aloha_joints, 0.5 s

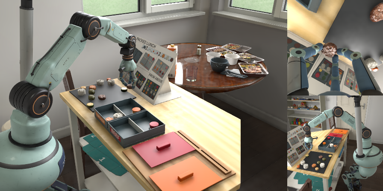R joints -46 39 74 -9 59 -67, 403 431 81, 1 0 -100, -45 89 0, 29, tips 0 -44 146, 10 6 147, -10 7 147. Torso joints 205. Base. Camera 196 -1033 752, 18 87 -45, 98 -20 0
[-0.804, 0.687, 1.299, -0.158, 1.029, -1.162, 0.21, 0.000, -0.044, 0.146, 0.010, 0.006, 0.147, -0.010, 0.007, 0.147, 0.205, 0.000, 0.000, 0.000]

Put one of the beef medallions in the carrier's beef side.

[-0.684, 0.415, 1.700, -0.191, 0.931, -1.073, 0.10, 0.000, -0.036, 0.145, 0.004, 0.001, 0.143, -0.004, 0.002, 0.143, 0.205, 0.000, 0.000, 0.000]
